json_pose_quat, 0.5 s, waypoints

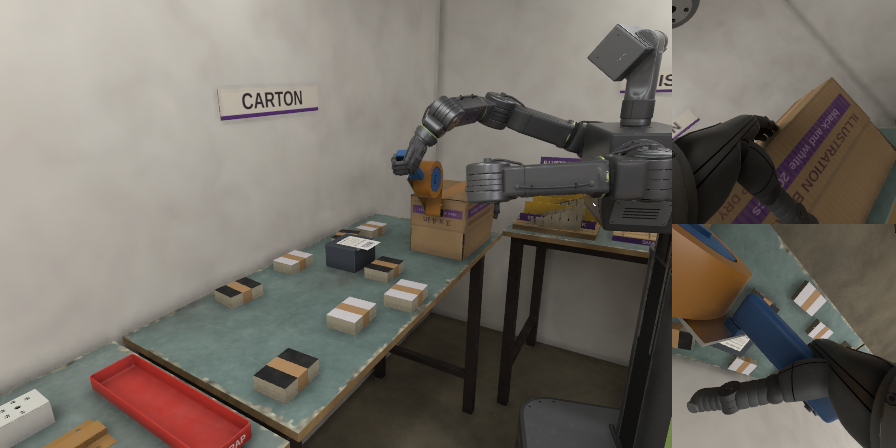R 632 72 317, 94 -17 -30, -18 50 -85, 34, tips 72 -19 79, 16 29 67, 5 28 66, -7 22 64, -17 23 64. L 380 -171 163, 40 -36 -84, -60 59 -54, 81, tips 13 21 98, 18 -100 98, 3 -101 99, -10 -101 96, -23 -97 79. Base. Camera 402 1220 531, 31 -90 -30, -95 -31 -4
{"right": {"position": [0.632, 0.072, 0.317], "rotation": [0.477, -0.354, 0.723, -0.352], "gripper": 0.034, "thumb": [0.072, -0.019, 0.079], "index": [0.016, 0.029, 0.067], "middle": [0.005, 0.028, 0.066], "ring": [-0.007, 0.022, 0.064], "little": [-0.017, 0.023, 0.064]}, "left": {"position": [0.380, -0.171, 0.163], "rotation": [0.118, -0.372, 0.885, -0.256], "gripper": 0.081, "thumb": [0.013, 0.021, 0.098], "index": [0.018, -0.100, 0.098], "middle": [0.003, -0.101, 0.099], "ring": [-0.010, -0.101, 0.096], "little": [-0.023, -0.097, 0.079]}, "base": [0.000, 0.000, 0.000]}

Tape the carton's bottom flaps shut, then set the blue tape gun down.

{"right": {"position": [0.636, 0.080, 0.478], "rotation": [0.589, -0.226, 0.743, -0.224], "index": [0.016, 0.028, 0.061], "middle": [0.004, 0.028, 0.058], "ring": [-0.007, 0.023, 0.057], "little": [-0.015, 0.023, 0.059]}, "left": {"position": [0.385, -0.159, 0.184], "rotation": [0.109, -0.377, 0.889, -0.235], "thumb": [0.013, 0.021, 0.097], "index": [0.017, -0.085, 0.103], "middle": [0.004, -0.081, 0.104], "little": [-0.024, -0.097, 0.078]}}
